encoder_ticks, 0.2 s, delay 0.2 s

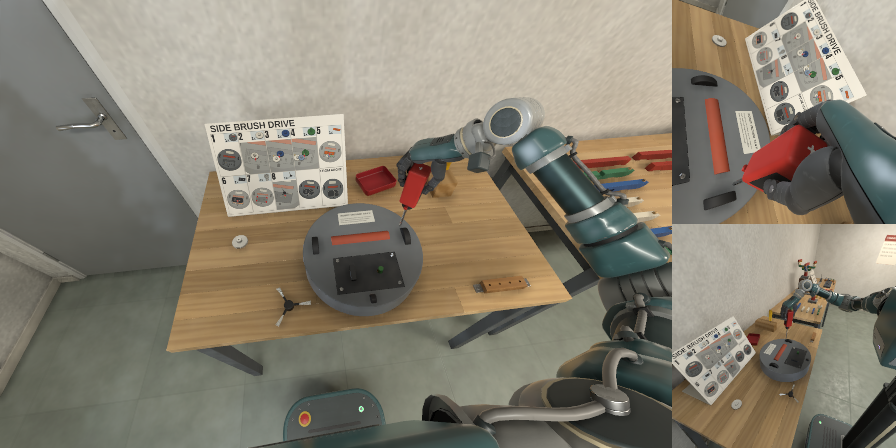R joints 36 61 -24 102 87 -74 -25, 524 -258 1060, 1 4 -100, 64 76 4, 36, tips 15 22 124, 21 73 126, 4 74 127, -12 60 120, -27 65 109. Torso joints 780. Base. Camera 126 -16 1492, 58 -8 -81, -14 -99 0
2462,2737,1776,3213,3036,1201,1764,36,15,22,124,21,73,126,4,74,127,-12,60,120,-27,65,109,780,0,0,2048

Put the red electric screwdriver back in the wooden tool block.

2527,2694,1744,3139,2899,1218,1916,21,17,54,114,20,53,121,4,61,123,-12,60,121,-27,65,109,780,0,0,2048
